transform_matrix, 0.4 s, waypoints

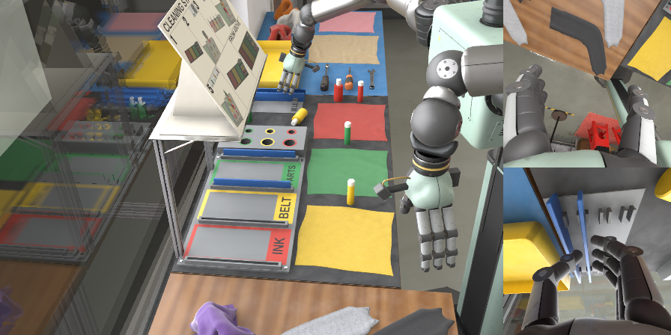R 377 -786 63, 30 -9 -95, 32 95 1, 14, tips 0 -16 145, 23 14 146, 0 15 147, -23 14 146. L 379 410 376, 0 0 -100, 0 -100 0, 126, tips 0 76 145, 23 -74 147, 0 -74 147, -23 -74 147. Base. Camera 765 1136 1097, -10 -81 -58, -98 17 -7
right matrix: -0.899 0.321 0.297 0.377 0.308 0.947 -0.093 -0.786 -0.311 0.008 -0.950 0.063; gripper: 0.014; thumb: 0.000 -0.016 0.145; index: 0.023 0.014 0.146; middle: 0.000 0.015 0.147; ring: -0.023 0.014 0.146
left matrix: 1.000 0.000 -0.001 0.379 0.000 -1.000 0.000 0.410 -0.001 0.000 -1.000 0.376; gripper: 0.126; thumb: 0.000 0.076 0.145; index: 0.023 -0.074 0.147; middle: 0.000 -0.074 0.147; ring: -0.023 -0.074 0.147
base: 0.000 0.000 0.000

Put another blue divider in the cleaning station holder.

right matrix: -0.899 0.322 0.297 0.378 0.308 0.947 -0.093 -0.786 -0.311 0.008 -0.950 0.063; index: 0.023 0.015 0.147; ring: -0.023 0.015 0.147
left matrix: 1.000 0.000 -0.001 0.380 0.000 -1.000 -0.001 0.411 -0.001 0.001 -1.000 0.376
base: 0.000 0.000 0.001
